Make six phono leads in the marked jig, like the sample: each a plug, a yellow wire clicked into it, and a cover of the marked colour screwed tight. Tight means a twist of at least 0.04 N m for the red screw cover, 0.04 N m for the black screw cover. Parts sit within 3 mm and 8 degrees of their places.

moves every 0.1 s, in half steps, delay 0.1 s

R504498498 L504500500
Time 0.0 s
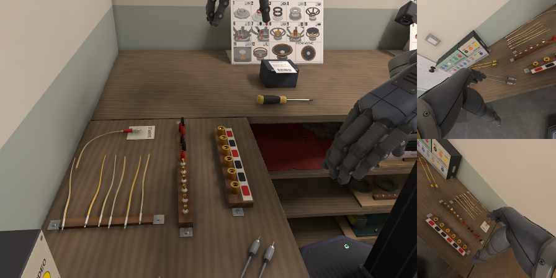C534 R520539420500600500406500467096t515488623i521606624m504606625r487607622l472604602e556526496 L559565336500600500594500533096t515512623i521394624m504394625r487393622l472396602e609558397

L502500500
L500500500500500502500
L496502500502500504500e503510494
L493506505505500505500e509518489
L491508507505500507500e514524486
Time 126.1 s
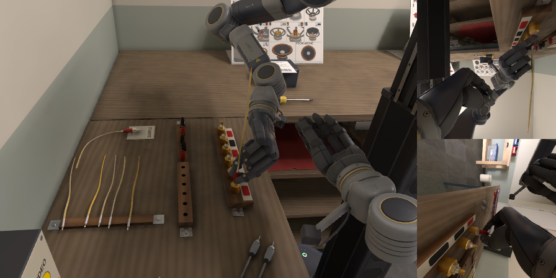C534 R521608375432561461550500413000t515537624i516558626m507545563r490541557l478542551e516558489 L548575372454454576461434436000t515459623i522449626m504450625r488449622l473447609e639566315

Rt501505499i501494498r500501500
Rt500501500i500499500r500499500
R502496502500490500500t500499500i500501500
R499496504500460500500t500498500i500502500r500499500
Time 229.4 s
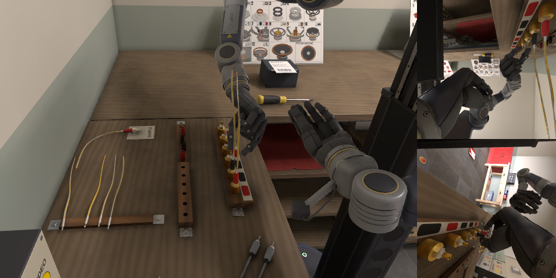C534 R522604396465561429590500456009t515530624i515565626m507544568r490540561l479539555e519527505 L547575384454454576461434436000t515459623i522449626m504450625r488449622l473447609e637570315

R454484534500414500500m499499504r500500502l500500502
R457486526500418500500m500499503r500500502l500500502
R466488516500428500500m500500502r500500502
R483494506500458500500m500501502r500500502l500500501
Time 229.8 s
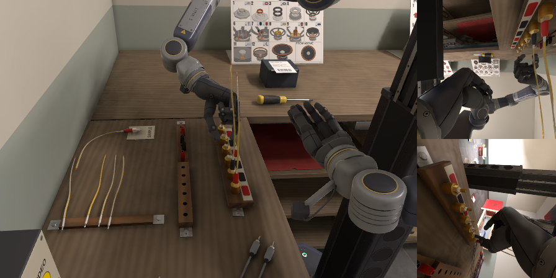C534 R514601404513561422599500517009t515529624i515565626m506543572r490540563l478539558e507522492 L547575384454454576461434436000t515459623i522449626m504450625r488449622l473447609e637570315

R498498500500486500500r500500502l500500501
hold
hold
hold
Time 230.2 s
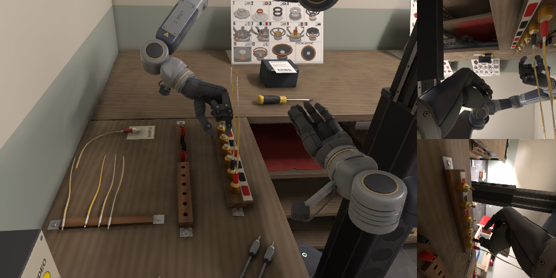C534 R512600405528561426594500535010t515529624i515565626m506543574r490540566l478539559e503523485 L547575384454454576461434436000t515459623i522449626m504450625r488449622l473447609e637570315

Ri500501500
Rt499493502i499509502
Rt499479503i499523502
Rt500467500i500533498
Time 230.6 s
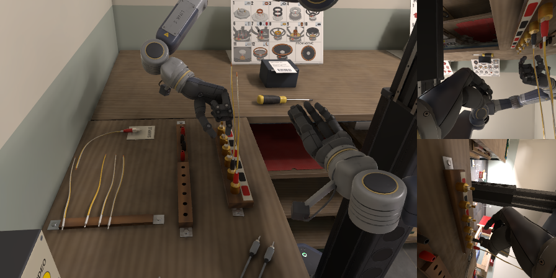C534 R512600405528561426594500535013t515528625i515568627m506543574r490540566l478539559e503523485 L547575384454454576461434436000t515459623i522449626m504450625r488449622l473447609e637570315

Rt501467497i501530496
hold
hold
hold
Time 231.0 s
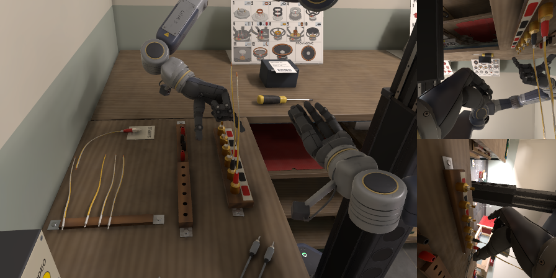C534 R512600405528561426594500535068t515491624i515604624m506543574r490540566l478539559e503523485 L547575384454454576461434436000t515459623i522449626m504450625r488449622l473447609e637570315

hold
hold
R502500498500494500500t500503501i500492502
R501502494498488500500t500511501i500483500e487504477
R501504490498486498500i500484497
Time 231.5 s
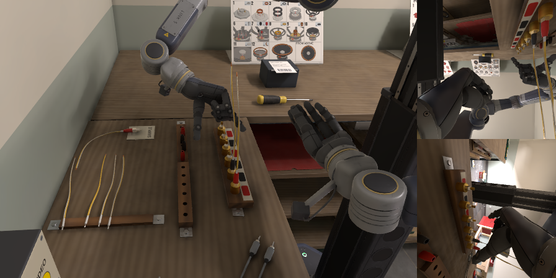C534 R512600405529561426593500537070t515489623i515604624m506543574r490540566l478539559e503523484 L547575384454454576461434436000t515459623i522449626m504450625r488449622l473447609e637570315

R502506488498484498500t500511500i500488491 L502500500
R504508483498484498500t500509495i501488484
R502506482498482498500t500511489i501489487
R502508482496482497500t500512483i501490492
